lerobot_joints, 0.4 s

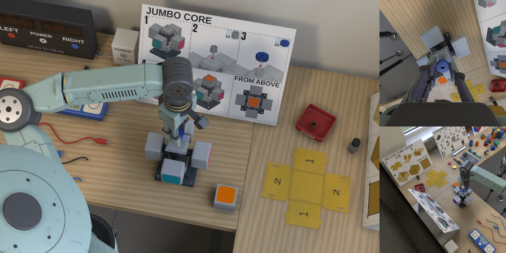R joints -68 110 72 117 64 96 42, 620 28 938, 0 0 -100, 99 -11 0, 28. Torso joints 579. Base. Camera 6 -380 2278, 42 25 -87, 54 -84 1
{"j1.pos": -67.6, "j2.pos": 109.9, "j3.pos": 71.9, "j4.pos": 116.9, "j5.pos": 64.0, "j6.pos": 96.3, "j7.pos": 42.2, "grip.pos": 23, "t1.pos": 578.9, "forward.pos": 0.0, "left.pos": 0.0, "turn_left.pos": 0.0}

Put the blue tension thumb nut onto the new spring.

{"j1.pos": -67.7, "j2.pos": 109.2, "j3.pos": 72.9, "j4.pos": 117.8, "j5.pos": 65.0, "j6.pos": 95.4, "j7.pos": 42.0, "grip.pos": 15, "t1.pos": 578.9, "forward.pos": 0.0, "left.pos": 0.0, "turn_left.pos": 0.0}
